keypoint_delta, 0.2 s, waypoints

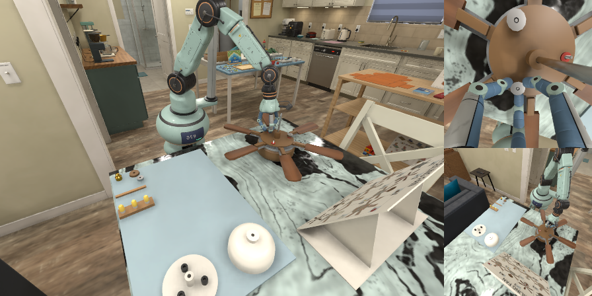R 227 473 844, 9 99 -13, -87 1 -50, 21, tips 0 -19 146, 16 8 146, -15 11 145. Base. Camera 574, 0 57 82, 100 0 0

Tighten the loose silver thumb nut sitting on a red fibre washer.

R500500500490498481510502518t500507497i490500496m504491497
